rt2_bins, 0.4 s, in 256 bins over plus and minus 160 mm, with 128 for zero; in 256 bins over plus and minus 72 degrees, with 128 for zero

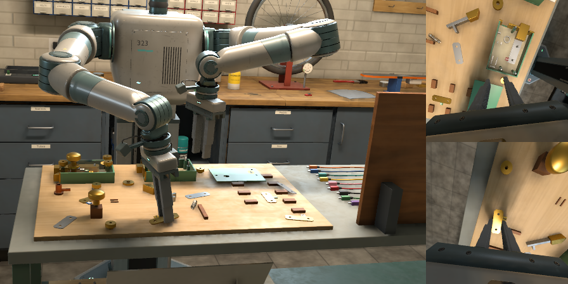R 754 -62 910, -3 17 -98, -98 -20 0, 25. L 445 88 971, -4 -1 -100, -90 -43 4, 38. Base. Camera 2021 -291 1481, -93 24 -28, 23 97 7

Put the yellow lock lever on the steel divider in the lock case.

0 128 128 129 128 128 128 226 161 195 128 127 134 186 178 128 128 128
